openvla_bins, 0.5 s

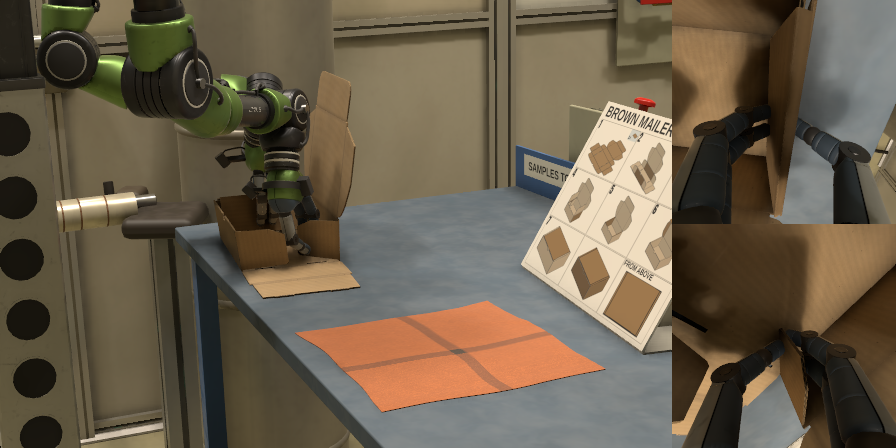R -52 36 1936, 28 83 48, 33 -55 77, 0, tips 0 -7 144, 12 8 146, -12 7 146. L -135 -15 2112, 6 98 19, -24 -17 95, 18, tips 0 14 141, 12 -21 145, -12 -21 145. Base. Camera 536, -4 -97 -25

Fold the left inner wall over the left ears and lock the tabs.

128 128 128 128 128 128 0 128 129 127 128 128 128 128 128 128 128 124 128 111 130 124 6 128 127 128 128 128 128 128 128 128 128 128 128
